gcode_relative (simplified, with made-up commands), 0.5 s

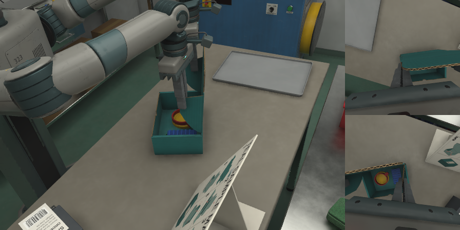R 673 -101 1036, 4 -1 -100, -17 -99 0, 4. L 672 99 1038, 4 1 -100, 17 -99 0, 3. Base. Camera 859 -786 1580, -24 74 -64, 97 23 -10

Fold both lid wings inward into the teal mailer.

T1 G91 G1 X-0.4 Y0.2 Z-0.4 A-0.2 B-0.1 C-0.5 S0.0
T2 G91 G1 X0.2 Y-0.1 Z-0.4 A0.3 B-0.1 C0.2 S5.6
